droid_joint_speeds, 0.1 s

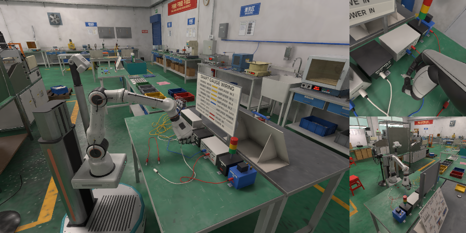R joints -6 5 101 -30 60 53, 645 64 889, 5 38 -92, 63 -73 -27, 0, tips 24 52 154, 26 79 156, 9 64 88, -14 61 79, -31 60 72. Torso joints 295. Base. Camera 557 -963 1554, 1 91 -42, 100 -1 0

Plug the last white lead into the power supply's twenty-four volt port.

[-0.19, 0.31, -0.22, -0.33, 0.35, 1.06, 1.00, 0.000, 0.000, 0.000, 0.000, 0.000, 0.000, 0.000, 0.000, 0.000, 0.000, 0.000, 0.000, 0.000, 0.000, 0.000, 0.000, 0.000, 0.000, 0.00]
